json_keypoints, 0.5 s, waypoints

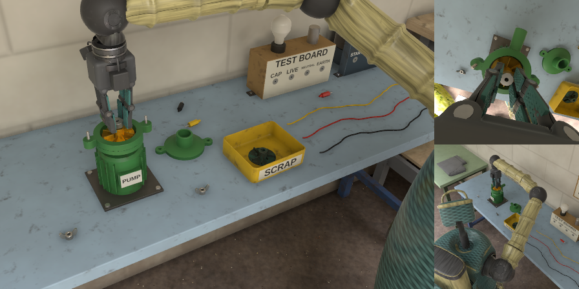R 745 220 964, 1 0 -100, -33 -94 0, 22. Camera 108 717 1519, 47 -63 -62, -78 -63 5
{"arm": {"points": [744.5, 220.5, 1083.8, 752.1, 240.1, 963.9, 738.3, 200.8, 963.8]}}

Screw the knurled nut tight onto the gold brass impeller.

{"arm": {"points": [744.1, 219.8, 1082.6, 760.6, 222.4, 962.6, 728.7, 217.1, 962.5]}}
